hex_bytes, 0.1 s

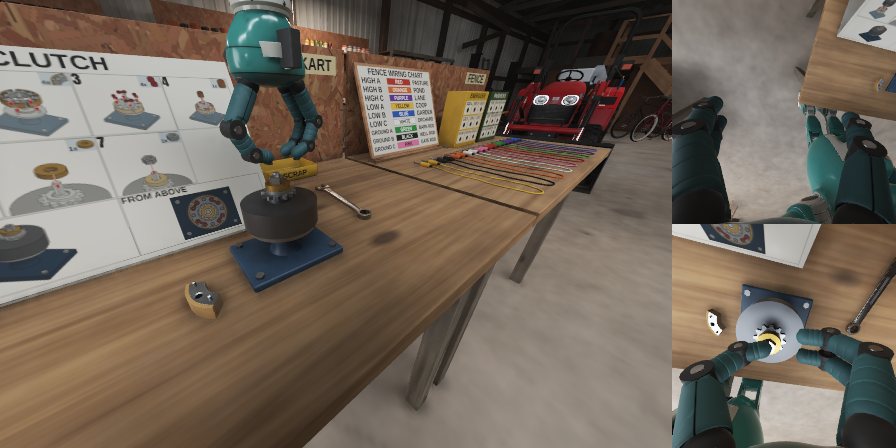R -75 76 305, 0 100 1, 61 -1 79, 24, tips 0 -22 130, 12 20 131, -12 20 130. L -490 -214 -111, 0 100 0, 70 0 72, 126, tips 0 75 145, 12 -74 147, -12 -74 147. Base. Head -46 30. Camera 211, 0 50 87, 100 0 0

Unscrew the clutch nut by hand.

7CF7AE806800800800CE9800800800800800800800800800800800800800800800000800800800800800800800800800800800800800800
